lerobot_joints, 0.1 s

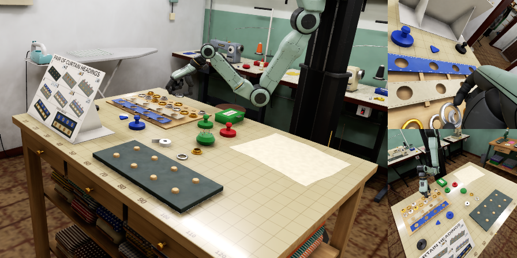R joints 30 18 115 2 -96 -3, 576 -260 85, 0 -1 -100, 89 -45 0, 22, tips 23 28 129, 23 84 131, 8 53 78, -13 50 69. Torso joints 652. Base. Camera 1356 1239 595, -47 -80 -37, -87 48 7
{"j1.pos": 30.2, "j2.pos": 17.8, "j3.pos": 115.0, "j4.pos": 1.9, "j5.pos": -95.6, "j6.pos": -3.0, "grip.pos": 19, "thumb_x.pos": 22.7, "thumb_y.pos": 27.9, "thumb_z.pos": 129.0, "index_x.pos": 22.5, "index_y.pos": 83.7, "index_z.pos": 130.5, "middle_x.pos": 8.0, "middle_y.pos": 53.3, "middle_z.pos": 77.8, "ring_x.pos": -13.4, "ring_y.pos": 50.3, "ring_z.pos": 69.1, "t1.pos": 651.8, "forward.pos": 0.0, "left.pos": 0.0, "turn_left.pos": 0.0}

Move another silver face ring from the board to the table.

{"j1.pos": 23.4, "j2.pos": 16.3, "j3.pos": 117.2, "j4.pos": -1.9, "j5.pos": -96.6, "j6.pos": 2.0, "grip.pos": 5, "thumb_x.pos": 23.0, "thumb_y.pos": 31.0, "thumb_z.pos": 127.8, "index_x.pos": 23.5, "index_y.pos": 80.6, "index_z.pos": 129.1, "middle_x.pos": 8.0, "middle_y.pos": 53.4, "middle_z.pos": 77.7, "ring_x.pos": -13.4, "ring_y.pos": 50.4, "ring_z.pos": 69.0, "t1.pos": 651.9, "forward.pos": 0.2, "left.pos": 0.0, "turn_left.pos": 0.0}
